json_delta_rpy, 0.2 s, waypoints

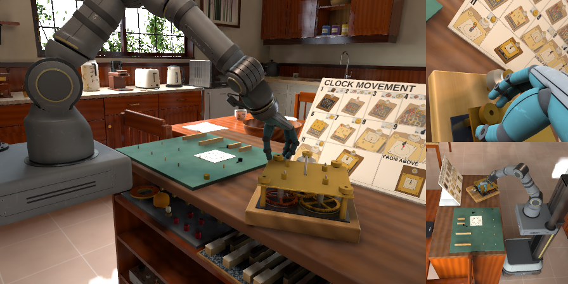R 460 -285 101, 0 0 -100, 95 -32 0, 35, tips 11 16 104, 20 63 105, 4 63 105. Base. Camera -142 -713 323, 65 71 -26, 74 -67 1

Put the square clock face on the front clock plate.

{"arm": {"position": {"x": -0.5, "y": -0.3, "z": 8.3}, "thumb": {"thumb_x": 0.7, "thumb_y": -0.1, "thumb_z": 0.0}, "index": {"index_x": -0.3, "index_y": 0.0, "index_z": 0.0}, "middle": {"middle_x": 0.2, "middle_y": 0.3, "middle_z": 0.0}}, "base": {"forward": -0.1, "left": 0.0, "turn_left": 0.0}}
